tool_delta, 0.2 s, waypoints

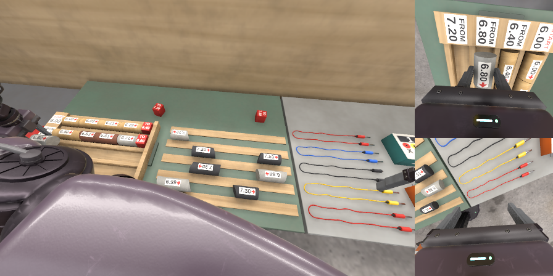R 488 396 89, 0 100 0, 90 0 -44, 110. L -674 553 350, 0 100 0, 12 0 99, 47. Base. Head 26 57. Camera 653, 0 84 54, 100 0 0

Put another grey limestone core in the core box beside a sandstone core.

R500500500500500500500 L498500515500500500483 B500500500
